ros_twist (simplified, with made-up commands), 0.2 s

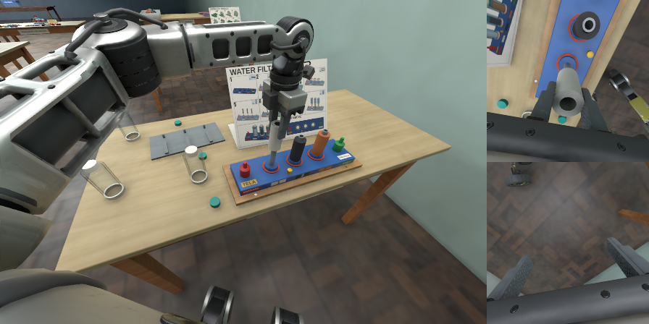R 329 -431 228, 1 0 -100, 100 9 1, 110. L 519 30 189, 0 -1 -100, -76 -65 1, 35. Base. Head 15 46. Camera 118 21 463, 67 18 -72, 26 -97 0

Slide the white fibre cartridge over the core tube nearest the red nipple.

right_twist: {linear: {x: 0.000, y: 0.000, z: 0.000}, angular: {x: 0.00, y: 0.00, z: 0.00}}
right_gripper: {position: 0.110}
left_twist: {linear: {x: 0.000, y: -0.001, z: -0.103}, angular: {x: 0.00, y: 0.00, z: 0.00}}
left_gripper: {position: 0.032}
cmd_vel: {linear: {x: 0.000, y: 0.000}, angular: {z: 0.00}}
head: {pan: 0.00, tilt: 0.00}
